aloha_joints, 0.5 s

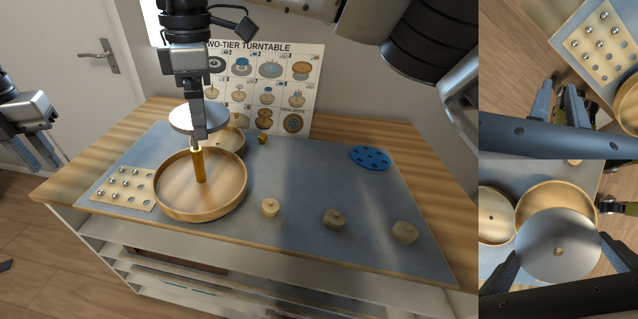R joints 109 0 -89 65 -72 99 -31, 459 52 238, -1 0 -100, -99 -13 1, 107. L joints 116 67 -107 103 -78 95 -127, 419 340 170, -1 0 -100, 31 -95 0, 20. Torso joints 392. Base. Camera 124 -4 423, 75 -4 -66, -5 -100 0
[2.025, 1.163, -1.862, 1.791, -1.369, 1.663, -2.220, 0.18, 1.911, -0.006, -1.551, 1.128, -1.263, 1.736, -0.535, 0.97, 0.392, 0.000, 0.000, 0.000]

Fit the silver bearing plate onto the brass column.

[2.025, 1.164, -1.861, 1.791, -1.368, 1.663, -2.221, 0.18, 1.890, -0.074, -1.563, 1.045, -1.284, 1.715, -0.558, 0.84, 0.392, 0.000, 0.000, 0.000]
